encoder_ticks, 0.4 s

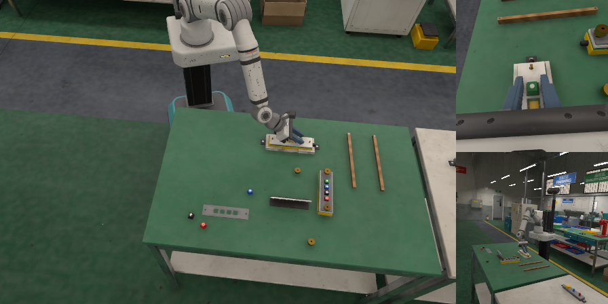R joints -17 58 91 -84 -40 -139, 672 335 55, 24 74 -62, 95 -31 0, 25. Torso joints 541. Base. Camera 1420 -135 1206, -54 12 -83, 20 98 0
1856,2706,3084,1091,1591,466,25,541,0,0,2048

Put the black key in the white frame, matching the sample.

1901,2656,3106,1057,1629,539,36,541,0,0,2048
